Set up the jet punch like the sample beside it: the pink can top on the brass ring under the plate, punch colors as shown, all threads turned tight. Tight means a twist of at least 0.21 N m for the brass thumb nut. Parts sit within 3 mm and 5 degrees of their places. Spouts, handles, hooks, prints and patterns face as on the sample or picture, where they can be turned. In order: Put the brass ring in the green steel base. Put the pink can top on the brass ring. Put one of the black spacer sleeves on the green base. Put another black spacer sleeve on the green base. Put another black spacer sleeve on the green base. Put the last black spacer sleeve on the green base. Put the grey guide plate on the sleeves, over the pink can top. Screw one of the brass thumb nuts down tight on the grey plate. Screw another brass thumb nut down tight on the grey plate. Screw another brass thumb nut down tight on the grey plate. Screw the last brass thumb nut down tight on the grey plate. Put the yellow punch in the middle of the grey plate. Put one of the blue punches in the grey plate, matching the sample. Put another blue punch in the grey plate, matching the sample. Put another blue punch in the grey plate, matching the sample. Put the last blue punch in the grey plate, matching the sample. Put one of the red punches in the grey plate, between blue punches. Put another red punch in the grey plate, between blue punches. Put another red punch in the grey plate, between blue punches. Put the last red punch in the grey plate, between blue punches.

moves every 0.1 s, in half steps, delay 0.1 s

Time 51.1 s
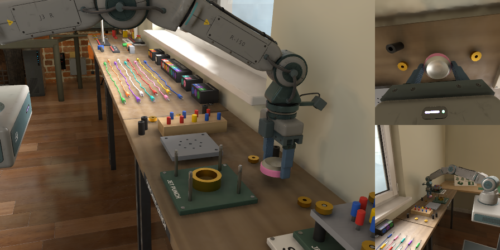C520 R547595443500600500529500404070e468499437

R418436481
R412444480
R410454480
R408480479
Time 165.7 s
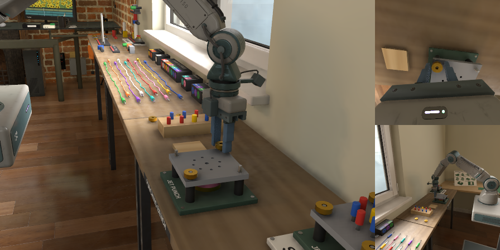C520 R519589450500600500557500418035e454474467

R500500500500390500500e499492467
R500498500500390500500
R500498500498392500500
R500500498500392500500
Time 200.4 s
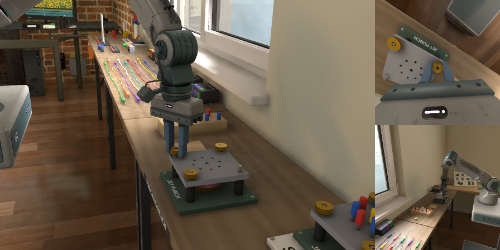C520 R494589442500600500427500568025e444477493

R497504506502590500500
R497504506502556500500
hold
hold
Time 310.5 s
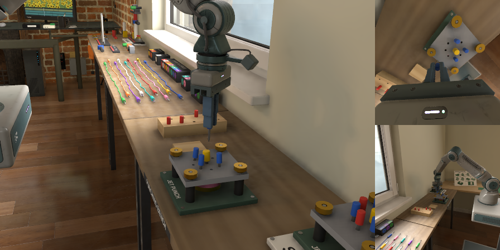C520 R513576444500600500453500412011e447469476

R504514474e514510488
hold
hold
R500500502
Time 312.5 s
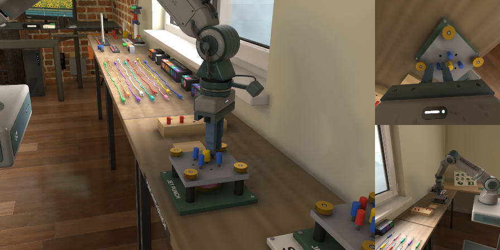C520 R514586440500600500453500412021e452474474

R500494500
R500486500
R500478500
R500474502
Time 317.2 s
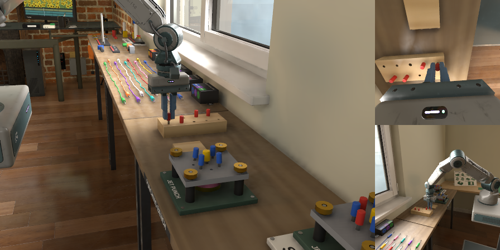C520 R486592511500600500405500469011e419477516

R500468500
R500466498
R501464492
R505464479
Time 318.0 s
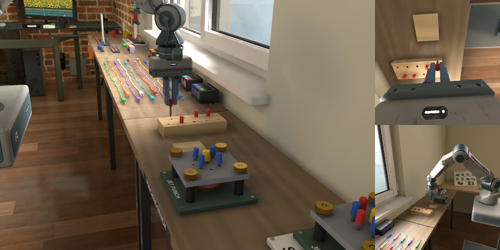C520 R489578500500600500405500469011e417468511

R522478398e530486464
R522480398e532490465
R522480400
R522478398498502500500
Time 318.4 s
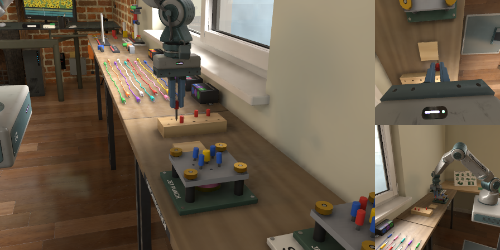C520 R493573478500600501405500469011e423464502

R522478398
R522478400
R522478400
R522478398e536502455
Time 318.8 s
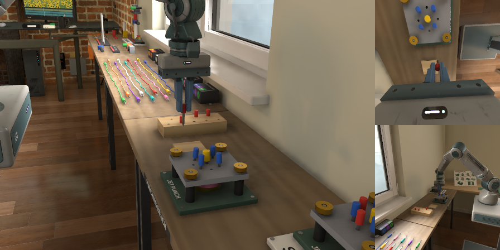C520 R498568457500600500405500470011e431462492

R522488402
R520502412
R516528428
R510550449
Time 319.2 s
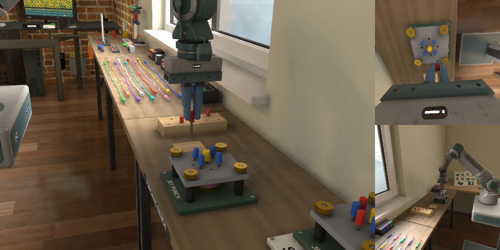C520 R502567437500600500405500470011e439463482

R507558471
R504548488
R501528496
R500508500500502500500
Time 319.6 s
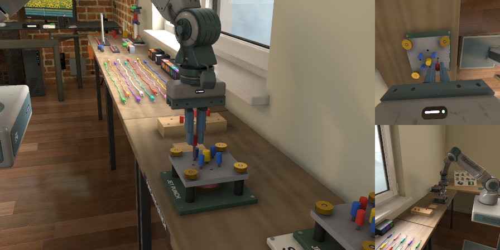C520 R503578431500600500405500470011e446469477

R500500500
hold
hold
R500504500
R500508500
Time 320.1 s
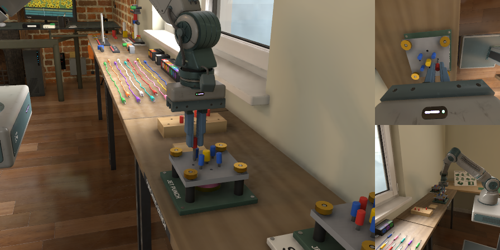C520 R503579431500600500404500471011e447470477

R500512500
R498516500
R498522500
R500524500
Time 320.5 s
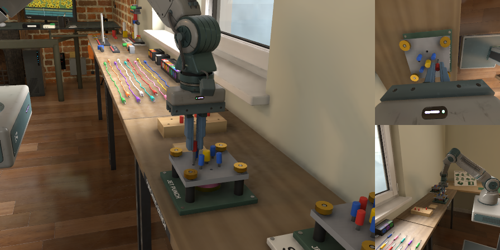C520 R503582431500600500404500471011e448471477

R500520500e510514504
R500514500
R500508500
hold
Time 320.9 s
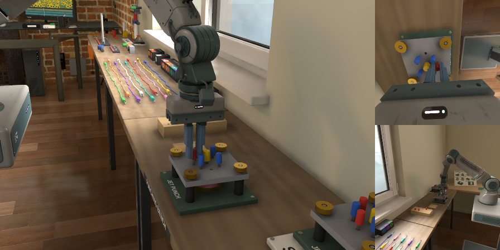C520 R503586431500600500404500471011e450473477

hold
hold
R500498500500500500510
R500498500500500500507
R500500500
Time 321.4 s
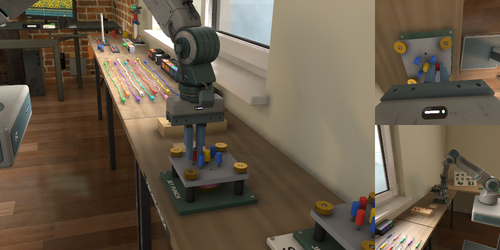C520 R503586431500600500404500471021e450473477

hold
R500500500
R500494500
R500486500
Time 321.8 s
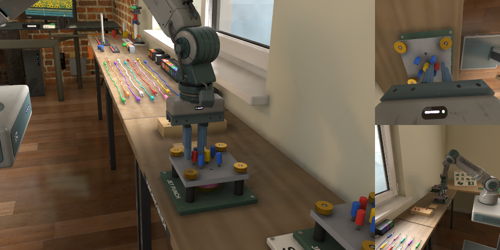C520 R503585431500600500404500471018e450473477

R500478500
R500474502
R497476516
R496482536
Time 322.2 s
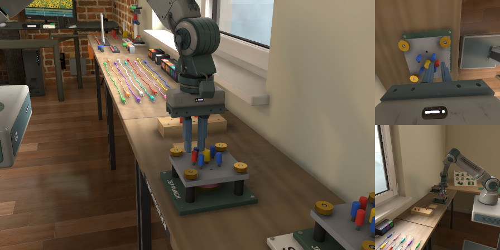C520 R503580432500600500404500471018e447470478

R494490562
R491498582500498500510
R489506595e469500556
R490510602e468506558
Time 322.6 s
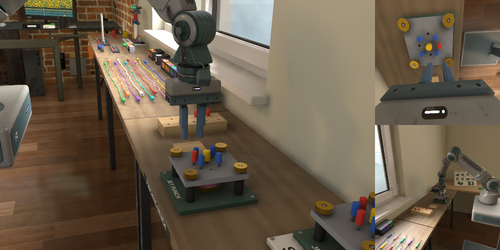C520 R502579446500600500405500470028e443469484

R492512602e469508554
R490512600e468508550
R490512602e468510548
R490512602e468512548
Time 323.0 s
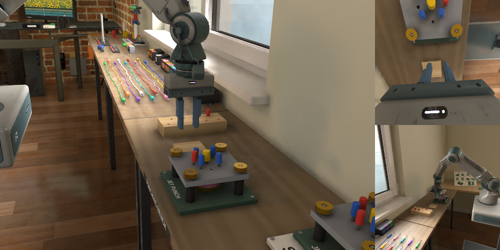C520 R500582467500600500405500470028e436470495

R490512602e468514546
R490512600e469516544
R490512602e471518542
R490510602e471520540
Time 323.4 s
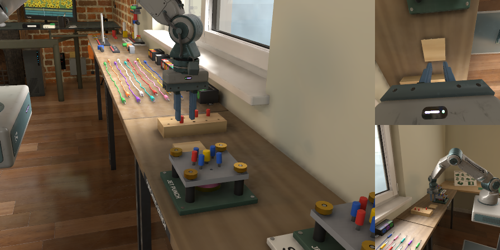C520 R498585492500600500405500470028e428474508

R490512598e474522538
R491514592e476524535
R493514572e483522528
R494514550e489518518
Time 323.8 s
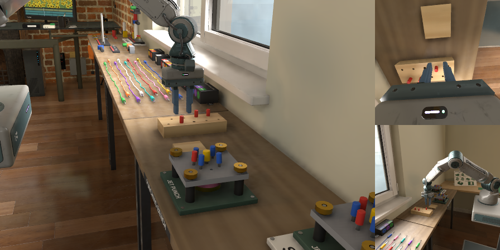C520 R496587510500600500405500470028e424478514

R496508524e496510510
R499504508
hold
hold
R502524500
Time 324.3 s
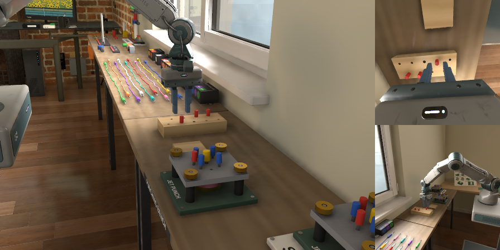C520 R495589514500600500405500470028e422481517

R502544500
R500538500
R500516500
R500504498
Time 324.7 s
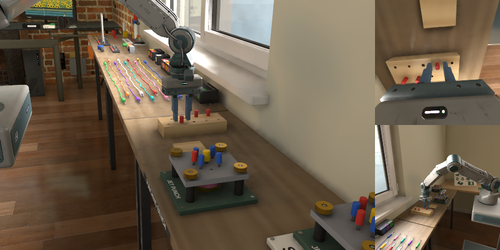C520 R496595514500600500405500470028e424484517

R500502498
hold
R500500500500500500491
hold
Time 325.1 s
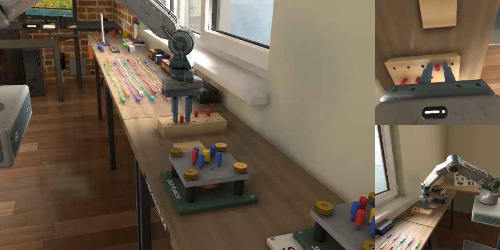C520 R495596514500600500405500470028e425484517

R500500500
hold
R500500500500500500481
R500500500
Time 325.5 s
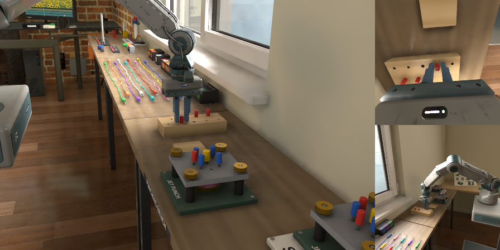C520 R495596514500600500405500470019e425484517

hold
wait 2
R500494500
R500490500
R500482500
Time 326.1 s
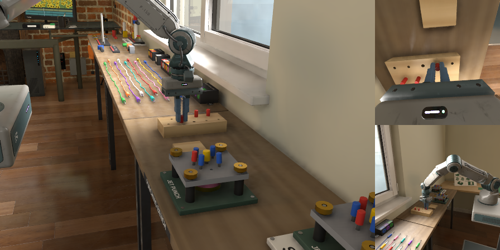C520 R496595514500600500405500470011e424484517

R500478498
R500474498
R500472500
R500470500
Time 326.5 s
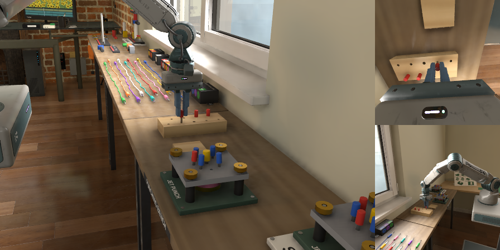C520 R495590514500600500405500470011e423481516

R500466498
R504466488
R506468477
R514470454e507482483
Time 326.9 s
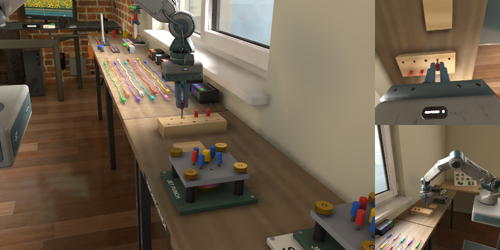C520 R496583512500600500405500470011e422477514

R520472428e516482474
R524476413e526482466
R527478407e531482460
R528480403e535484459
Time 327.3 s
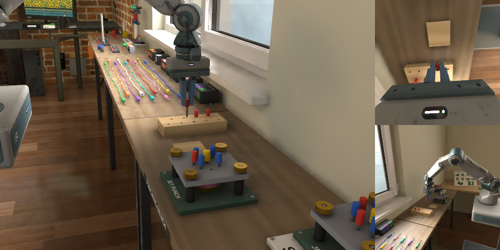C520 R500578498500600500405500470011e425474509

R528480403e535488459
R527480405e533490459
R527480405e533492457
R527480405e536494455
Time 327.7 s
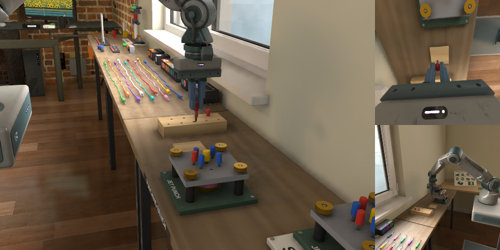C520 R507573475500600500405500470011e434470498

R527480405e534496455
R527480405e534498453
R527480405e534502451
R527484405e536506451
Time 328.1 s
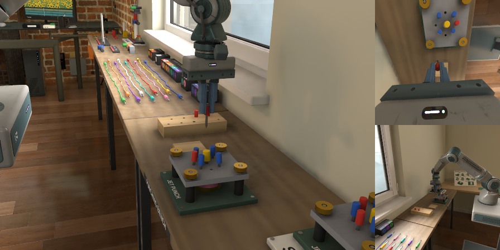C520 R513569454500600500405500470011e441470488

R524494411
R520518424
R515542442
R512550465
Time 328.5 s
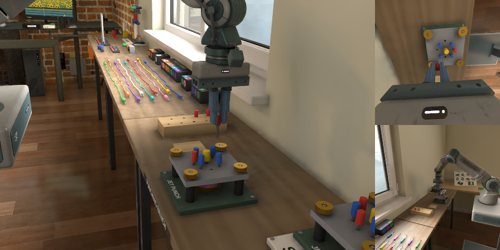C520 R517572438500600500405500470011e450474479

R507546483
R501528494
hold
hold
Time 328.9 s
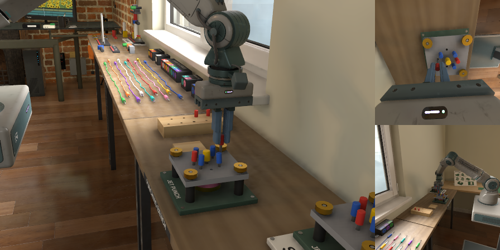C520 R518579435500600500405500470011e452477477

R500498500
hold
hold
R500504500
R500508500
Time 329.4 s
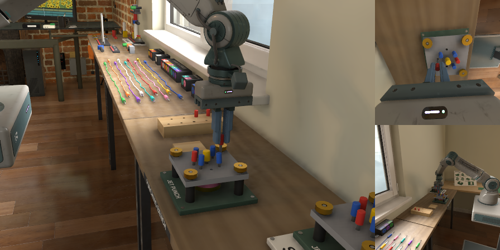C520 R518578435500600500405500470011e452477477

R500514500
R500518500
R500522500
R500522500
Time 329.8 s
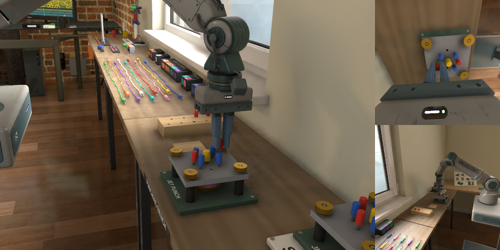C520 R518582436500600500405500470011e454479477

R500520500
R500516500
hold
R500502500
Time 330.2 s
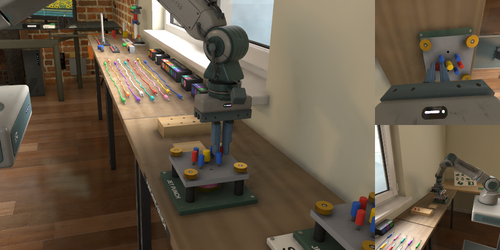C520 R518586435500600500405500470011e455481477

hold
hold
R500500500500502500510
R500500500500502500507
R500500500500500500500
